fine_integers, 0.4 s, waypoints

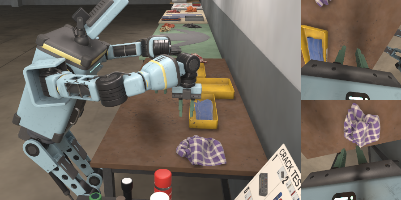R 599 -257 189, 0 0 -100, 100 0 0, 31. L 476 -17 196, 0 0 -100, -100 0 0, 31. Base. Camera 607 -1408 701, -12 92 -37, 99 12 -1
59937,-25708,18934,22210,22206,-56,3051,47601,-1704,19606,-22212,22204,-11,3114,0,0,0

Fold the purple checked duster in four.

60232,-25626,18788,22220,22216,-93,3051,47931,-1631,19496,-22232,22215,11,3114,-2753,-567,0
